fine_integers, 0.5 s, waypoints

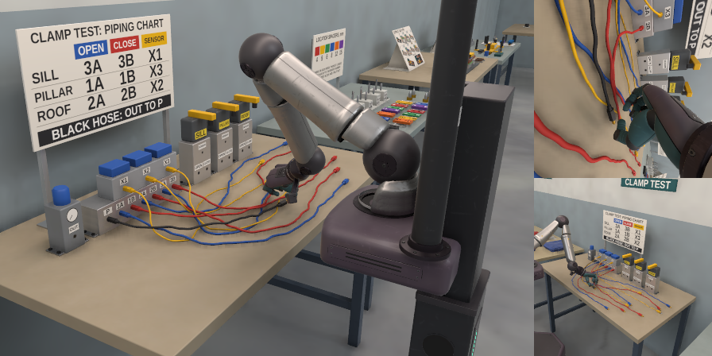R 452 -281 29, 9 -62 -78, 99 12 2, 9, tips 18 30 106, 18 64 107, 6 44 74, -10 40 66, -22 39 60. Base. Camera -227 1044 671, 45 -81 -37, -87 -49 2
45187,-28127,2887,17075,19124,-5785,858,1757,3021,10599,1799,6378,10744,637,4379,7391,-967,4031,6621,-2156,3903,5971,0,0,0

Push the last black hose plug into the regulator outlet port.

45057,-28229,732,16226,20795,-4945,927,1761,2958,10619,1799,6431,10754,630,4392,7359,-974,4032,6577,-2142,3906,5994,-1,1,0
